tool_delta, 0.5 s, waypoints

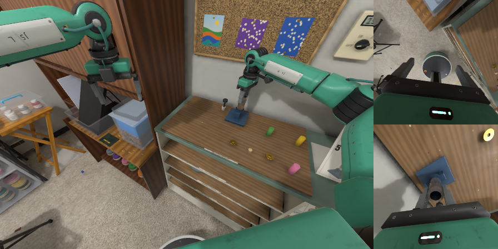R 298 382 612, 1 100 -1, -77 0 -64, 36. L -223 241 395, 0 100 0, 98 0 20, 110. Base. Camera 1380, 0 68 74, 100 0 0

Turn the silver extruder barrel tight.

R502501500501500401510 L500500500500500500500 B500500500
